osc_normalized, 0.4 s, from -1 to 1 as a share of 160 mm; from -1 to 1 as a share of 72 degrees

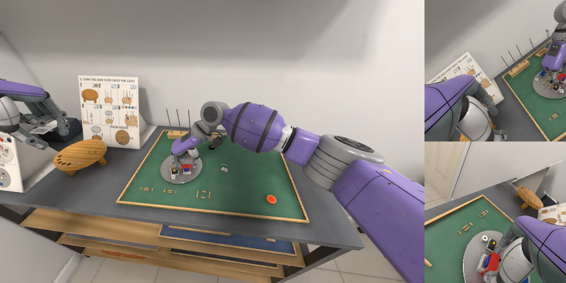R 522 92 42, 0 0 -100, -6 100 -1, 16, tips 14 25 124, 15 67 125, 6 45 62, -10 43 56. L 421 332 250, 1 0 -100, -99 15 0, 16, tips 15 -25 124, 15 -69 126, 7 -44 74, -10 -40 66. Base. Head 0 39. Camera 186 0 426, 78 0 -63, 0 -100 0

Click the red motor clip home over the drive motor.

[-0.036, 0.062, 0.000, -0.002, 0.001, -0.276, 0.97, 0.010, 0.001, -0.001, 0.000, 0.000, 0.000, 0.000, 0.000, 0.000, 0.000, 0.000, 0.000, 0.000, 0.000, 0.000, 0.000, 0.000, 0.000, 0.66, 0.000, 0.000, 0.000, 0.000, 0.000, 0.000, 0.000, 0.000, 0.000, 0.000, 0.000, 0.000, 0.000, 0.000, 0.000, 0.000, 0.000]
